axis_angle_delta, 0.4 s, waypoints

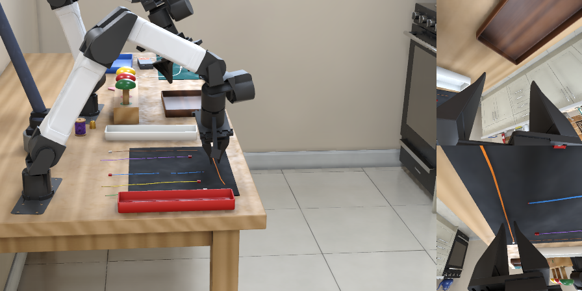R 450 -119 24, -3 45 -89, -98 -20 -7, 16. L 334 302 128, 45 -3 -89, 66 69 31, 75. Camera 476 -1779 669, -1 94 -34, 100 2 2

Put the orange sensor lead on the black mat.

right position: -0.9 -0.8 3.1; rotation: -0.30 0.28 0.91 0.5; gripper: 4.0
left position: 0.0 0.0 0.0
